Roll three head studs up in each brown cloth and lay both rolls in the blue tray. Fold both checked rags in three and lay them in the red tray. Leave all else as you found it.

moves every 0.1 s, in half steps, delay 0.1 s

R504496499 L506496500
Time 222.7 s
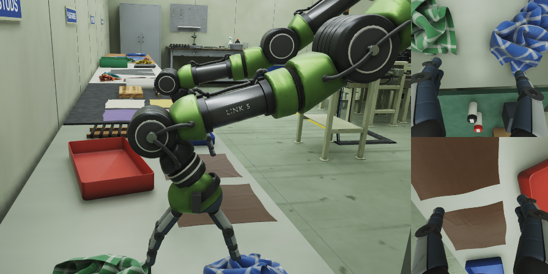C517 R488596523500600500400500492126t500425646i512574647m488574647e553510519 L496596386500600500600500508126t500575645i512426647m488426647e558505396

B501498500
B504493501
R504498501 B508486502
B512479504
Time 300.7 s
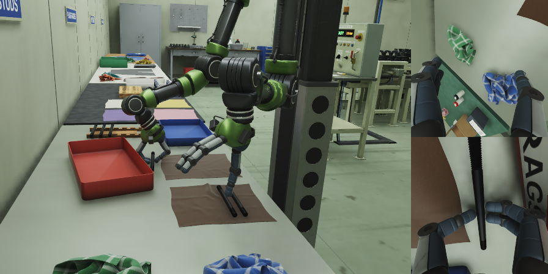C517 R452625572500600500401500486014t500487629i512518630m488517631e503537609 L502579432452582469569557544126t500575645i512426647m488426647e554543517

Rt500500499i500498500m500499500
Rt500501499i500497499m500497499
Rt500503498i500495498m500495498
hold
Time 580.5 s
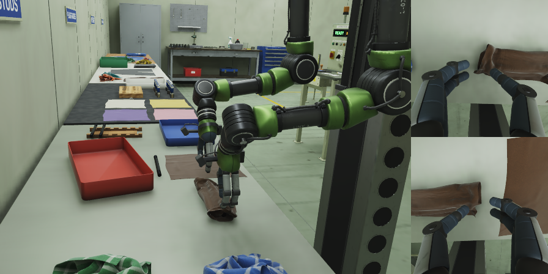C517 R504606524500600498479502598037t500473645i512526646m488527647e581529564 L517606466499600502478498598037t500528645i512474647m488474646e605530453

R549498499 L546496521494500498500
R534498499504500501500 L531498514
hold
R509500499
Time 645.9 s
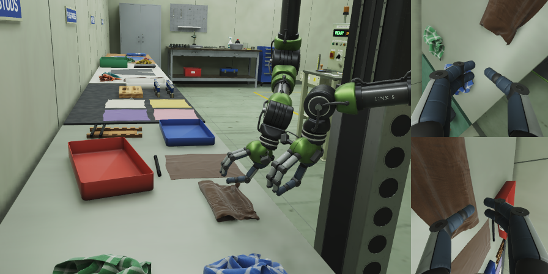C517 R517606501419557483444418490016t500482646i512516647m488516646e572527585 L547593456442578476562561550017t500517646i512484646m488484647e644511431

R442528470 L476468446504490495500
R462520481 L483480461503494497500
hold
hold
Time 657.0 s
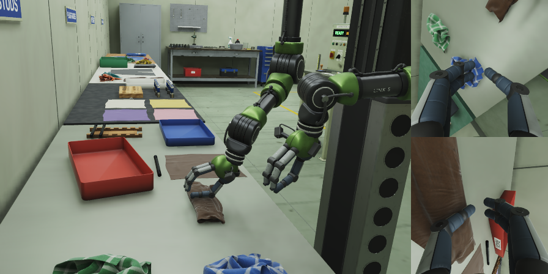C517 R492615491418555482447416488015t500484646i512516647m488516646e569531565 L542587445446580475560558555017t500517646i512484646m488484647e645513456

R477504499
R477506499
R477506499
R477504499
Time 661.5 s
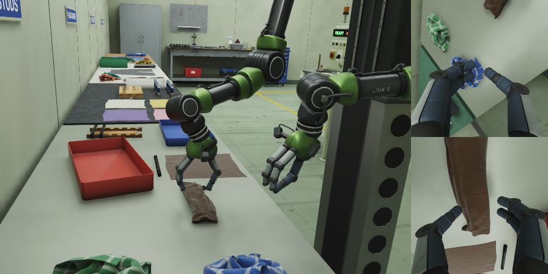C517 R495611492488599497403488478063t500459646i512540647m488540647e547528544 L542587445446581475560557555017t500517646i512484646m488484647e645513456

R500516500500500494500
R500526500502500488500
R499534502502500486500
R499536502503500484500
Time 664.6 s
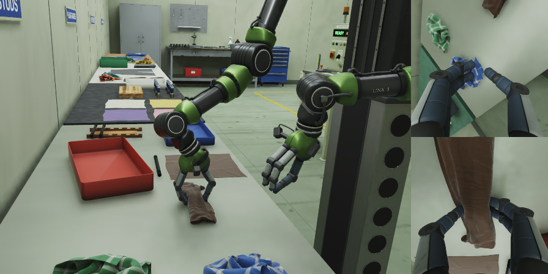C517 R493621492500600500402500478042t500464646i512523647m488524647e534522535 L542587445446581475560557555017t500517646i512484646m488484647e645513456

Rt500501500m500493499
Rt500507499i500494498m500494498
Rt500514498i500489497m500489497
Rt500520496i500485496m500485495
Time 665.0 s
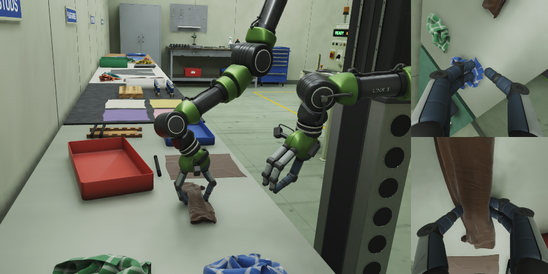C517 R493621492500600500402500478042t500463645i512522646m488523647e534522535 L542587445446581475560557555017t500517646i512484646m488484647e645513456

R501496503t500519496
R501494503
R501492503499502502500
R504490501
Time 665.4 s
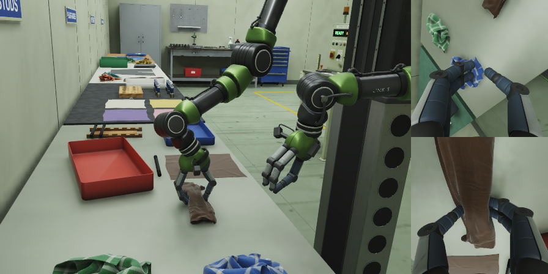C517 R493620492500600500402500478040t500465645i512521647m488523647e535522535 L542587445446581475560557555017t500517646i512484646m488484647e645513456

R504488501499502504500t500512498i500489497m500489497
R504488501t500507499i500493498m500492498
R503488503499500504500t500504500i500495499m500494499
R503488503t500505500i500494499m500494499
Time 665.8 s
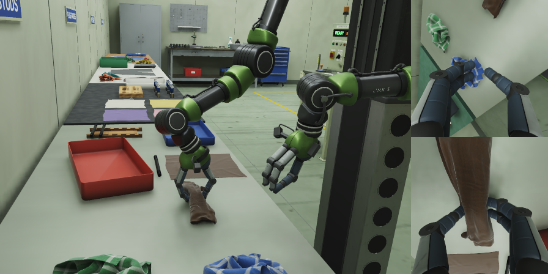C517 R493618492499600499402499479034t500468644i512519646m488520646e537523537 L542587445446581475560557555017t500517646i512484646m488484647e645513456

R502488501501500504500t500506499i500494498m500494498
R502488501t500506499i500494499m500494499
Rt500506499i500494499m500494499
Rt500506499i500494499m500494499
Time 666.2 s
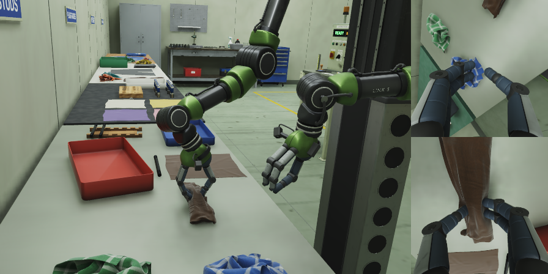C517 R493617492497600500402497479019t500476644i512512645m488513645e539524538 L542587445446581475560557555017t500517646i512484646m488484647e645513456

Rt500506499i500494499m500494499
Rt500506499i500494499m500494499
Rt500507499i500494499m500494499
Rt500507498i500494498m500494498
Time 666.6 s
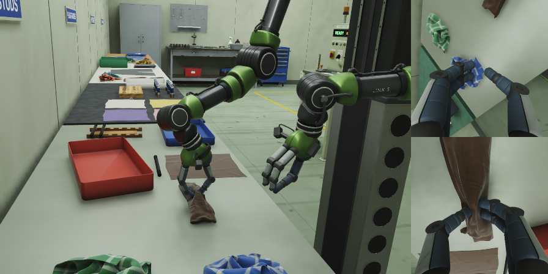C517 R493616492497600500402497479007t500482643i512506644m488506644e539524538 L542587445446581475560557555017t500517646i512484646m488484647e645513456

Rt500507498i500494498m500494498
Rt500506498i500494498m500494498
Rt500506498i500494498m500495498
Rt500507498i500493498m500494499
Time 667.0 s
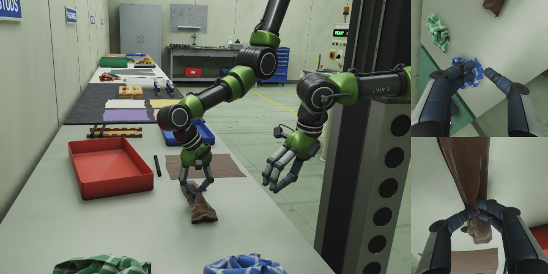C517 R493616492497600500402497479000t500488642i512501643m488501643e539524538 L542587445446581475560557555017t500517646i512484646m488484647e645513456

Rt500508497i500493497m500494498
Rt500509497i500492497m500493498
R502496501t500511495i500491496m500492496
R502492501t500512495i500490496m500491496
R501490503t500513494i500489495m500490495
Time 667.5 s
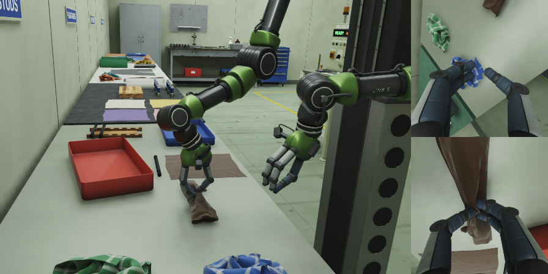C517 R493616492497600500402497479000t500487642i512500644m488500643e539524538 L542587445446581475560557555017t500517646i512484646m488484647e645513456

R501488503t500514494
R501488503i500488494m500489495
R502490501
R502492501
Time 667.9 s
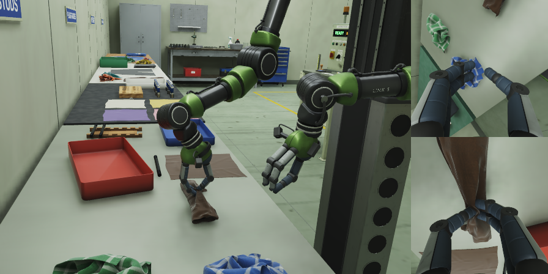C517 R493615492497600500402497479000t500487643i512499644m488499644e540525539 L542587445446581475560557555017t500517646i512484646m488484647e645513456

Rt500515493m500489494
R502494501
hold
hold
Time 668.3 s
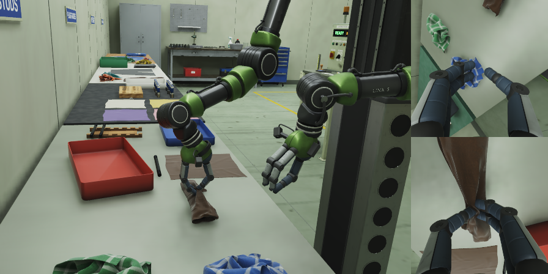C517 R493614492497600500402497479000t500487643i512499644m488499644e540525539 L542587445446581475560557555017t500517646i512484646m488484647e645513456

hold
hold
hold
R499494502
R501492503499500502500
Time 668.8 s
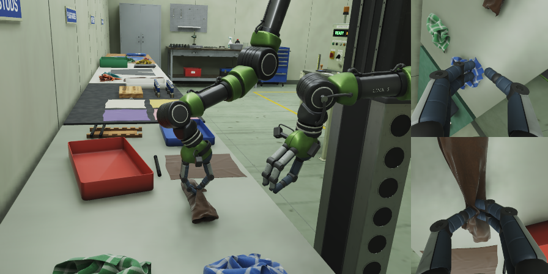C517 R493614492497600500402497479000t500487643i512499644m488499644e540525539 L542587445446581475560557555017t500517646i512484646m488484647e645513456

R502488501
R502486501499498504500
R502484501499498504500
R501484503498498506500
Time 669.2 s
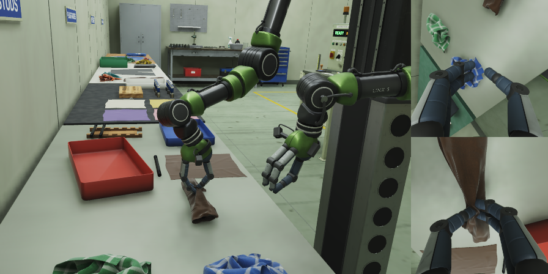C517 R493613492496600499402496479000t500487643i512499644m488499644e541525540 L542587445446581475560557555017t500517646i512484646m488484647e645513456

R502480501
R502480501498500506500
R504482501i500487493
R504486501
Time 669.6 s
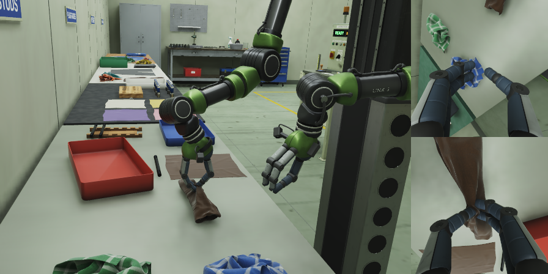C517 R493611492493600498403493478000t500487643i512499645m488499644e543526541 L542587445446581475560557555017t500517646i512484646m488484647e645513456

R502488501
R502490501497500501500
hold
hold
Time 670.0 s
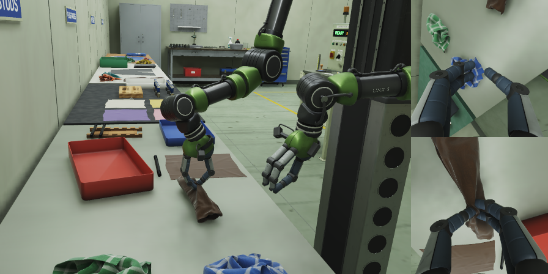C517 R493610492492600498403492478000t500487643i512499645m488499644e544527542 L542587445446581475560557555017t500517646i512484646m488484647e645513456

R501496503500500500500m500488494
hold
hold
R502496501t500516493
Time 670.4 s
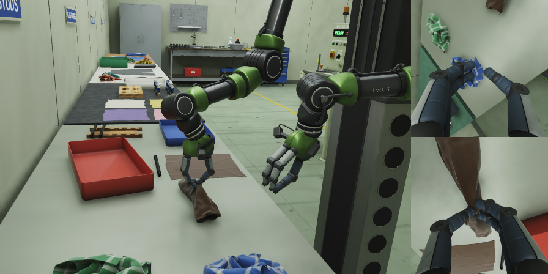C517 R493609492492600498403491478000t500487643i512499645m488499644e544527542 L542587445446581475560557555017t500517646i512484646m488484647e645513456

hold
hold
hold
Ri500487493
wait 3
R502498501500502500500
R501498503500504500500
R501498503501508498500
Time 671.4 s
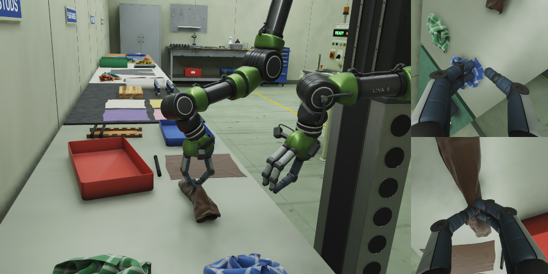C517 R493609492492600498403491479000t500488643i512499645m488499644e544527542 L542587445446581475560557555017t500517646i512484646m488484647e645513456

R503500503501512498500
R503502503501512496500
R502504501501512496500
R502506501
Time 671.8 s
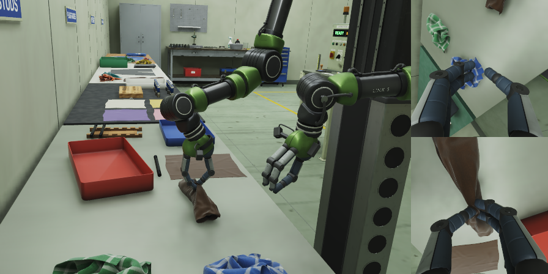C517 R493610492493600499402493484000t500488643i512499645m488499644e544527542 L542587445446581475560557555017t500517646i512484646m488484647e645513456

R500510500
R501514503499502496500
R501516503
R501516503499500496500
